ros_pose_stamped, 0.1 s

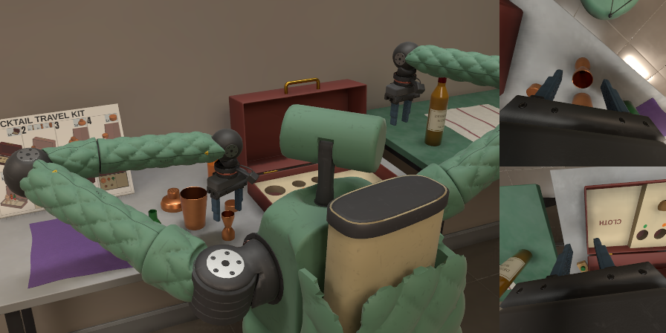R 453 -636 240, 0 0 -100, 0 100 0, 40. L 476 -7 88, 0 0 -100, -21 98 0, 73. Base. Camera -773 709 956, 75 -48 -45, -54 -84 0
right_pose: {position: {x: 0.4532, y: -0.6362, z: 0.2397}, orientation: {x: 0.000, y: 1.000, z: 0.001, w: 0.001}}
right_gripper: {position: 0.0405}
left_pose: {position: {x: 0.4764, y: -0.0074, z: 0.0885}, orientation: {x: -0.108, y: 0.994, z: 0.001, w: 0.002}}
left_gripper: {position: 0.0725}
base: {forward: 0.0000, left: 0.0000, turn_left: 0.000}

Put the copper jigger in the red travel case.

right_pose: {position: {x: 0.4531, y: -0.6362, z: 0.2398}, orientation: {x: 0.000, y: 1.000, z: 0.001, w: 0.001}}
left_pose: {position: {x: 0.4762, y: -0.0075, z: 0.0702}, orientation: {x: -0.108, y: 0.994, z: 0.001, w: 0.002}}
